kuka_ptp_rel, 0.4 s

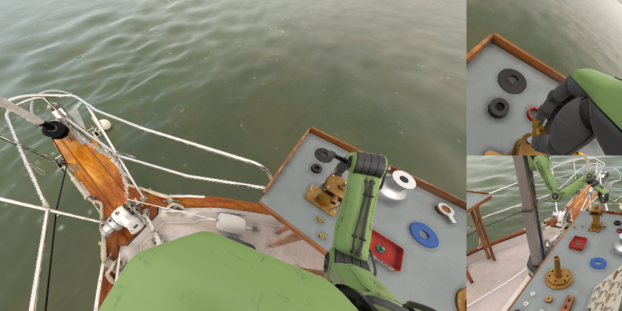R joints 16 16 108 -91 26, 543 -279 206, 0 0 -100, 90 -44 0, 8, tips 15 33 124, 23 57 125, 5 55 125, -10 43 56. Torso joints 920. Base. Camera 116 24 772, 52 19 -83, 34 -94 0

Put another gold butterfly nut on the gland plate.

PTP_REL {A1 -0.95, A2 -0.27, A3 -1.39, A4 2.31, A5 0.16}
GRIP(0.0)
